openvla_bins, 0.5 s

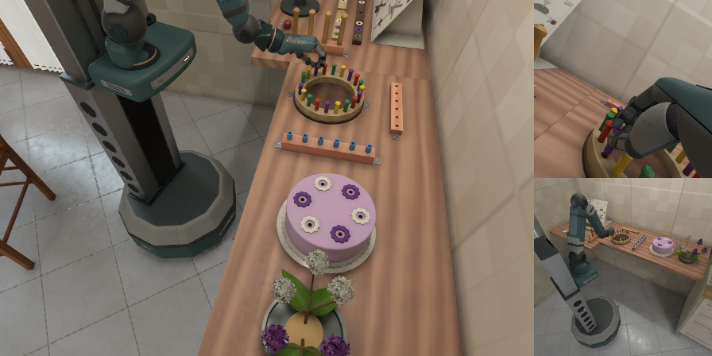R 148 -351 1001, 52 38 76, 84 -7 -54, 5, tips 15 38 124, 21 59 125, 4 57 125. Base. Camera 1537, 0 -60 -80

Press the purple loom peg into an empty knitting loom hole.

129 128 128 128 128 128 0 127 122 131 129 133 130 128 131 129 128 128 128
